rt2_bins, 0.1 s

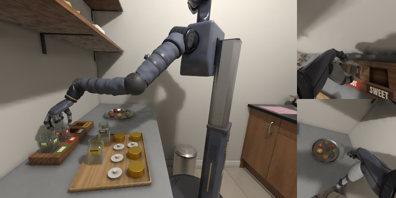R 435 72 305, 0 0 -100, 100 0 0, 96, tips 15 -12 123, 21 106 124, 4 106 125, -13 107 122, -28 104 102. L 472 659 113, 1 -1 -100, -21 -98 1, 55, tips 15 -11 124, 24 -81 126, 6 -81 126, -10 -43 56, -22 -42 51. Base. Camera -249 866 395, 61 -76 -22, -78 -63 2

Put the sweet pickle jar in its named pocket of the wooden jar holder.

0 128 128 128 128 128 128 0 128 128 128 128 128 128 128 128 128 128 128 128 128 128 128 126 125 138 128 128 128 72 128 127 128 128 128 128 128 128 128 128 129 127 127 128 127 128 128 128
